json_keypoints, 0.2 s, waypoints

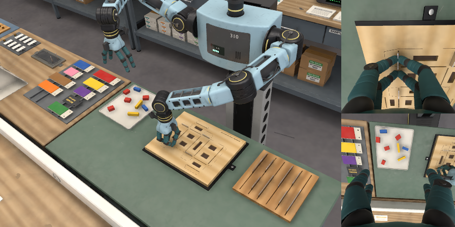R 379 -378 295, 0 0 -100, 0 100 0, 112, tips 19 -66 131, 19 66 131, -19 66 131, -19 -66 131. L 461 -85 38, 0 3 -100, -100 10 0, 0, tips 18 6 130, 19 -6 131, -19 -5 131, -19 5 130. Base. Camera 1202 594 1124, -55 -48 -68, -58 81 -10
{"right": {"points": [379.6, -378.6, 414.7, 379.4, -444.1, 294.5, 379.4, -312.4, 294.9], "thumb": [18.6, -65.8, 131.2], "index": [18.6, 65.7, 131.2], "middle": [-18.6, 65.7, 131.2], "ring": [-18.6, -65.7, 131.2]}, "left": {"points": [460.1, -88.0, 157.9, 450.6, -83.6, 38.0, 470.5, -85.5, 38.0], "thumb": [18.4, 5.9, 130.3], "index": [18.6, -6.5, 130.7], "middle": [-18.6, -5.4, 130.6], "ring": [-18.6, 5.1, 130.2]}, "base": [0.0, 0.0, 0.000]}

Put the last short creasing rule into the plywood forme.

{"right": {"points": [379.4, -378.2, 414.8, 379.3, -443.9, 294.7, 379.3, -312.2, 294.9]}, "left": {"points": [460.1, -87.9, 158.0, 450.4, -83.4, 38.0, 470.6, -85.4, 38.0], "thumb": [18.4, 9.0, 130.3], "index": [18.6, -9.6, 130.8], "middle": [-18.6, -8.4, 130.6], "ring": [-18.6, 8.2, 130.2]}}
